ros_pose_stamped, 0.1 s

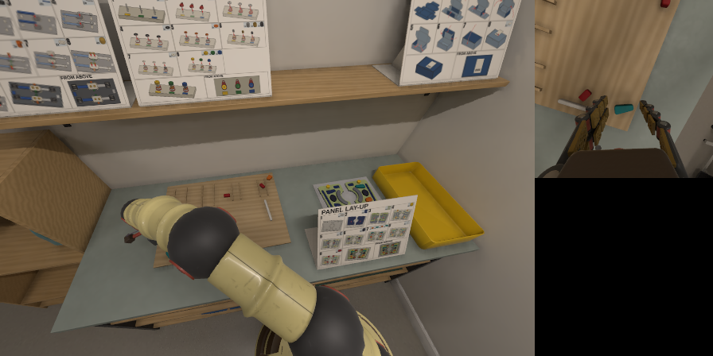R 267 664 99, 0 -1 -100, -73 -69 1, 64. Base. Camera 49 217 903, 63 12 -77, 19 -98 1
pose: {position: {x: 0.2672, y: 0.6636, z: 0.0987}, orientation: {x: 0.919, y: -0.395, z: 0.005, w: 0.005}}
gripper: {position: 0.0636}
base: {forward: 0.0000, left: 0.0000, turn_left: 0.000}

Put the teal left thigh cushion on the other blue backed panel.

pose: {position: {x: 0.2604, y: 0.6733, z: 0.0720}, orientation: {x: 0.923, y: -0.386, z: 0.003, w: 0.002}}
